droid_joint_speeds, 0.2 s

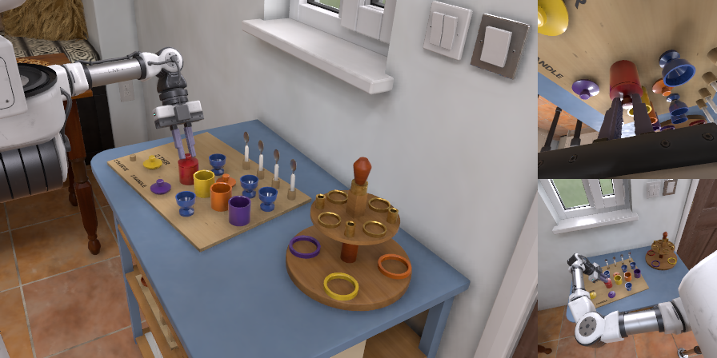R joints -80 83 90 82 -113 -95 101, 670 261 86, -12 -48 -87, 97 -24 0, 16. Torso joints 612. Base. Camera 96 -630 644, 59 62 -51, 73 -68 3

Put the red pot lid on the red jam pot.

[0.00, -0.01, 0.00, 0.00, 0.01, 0.00, 0.00, 0.49, 0.000, 0.000, 0.000, 0.00]
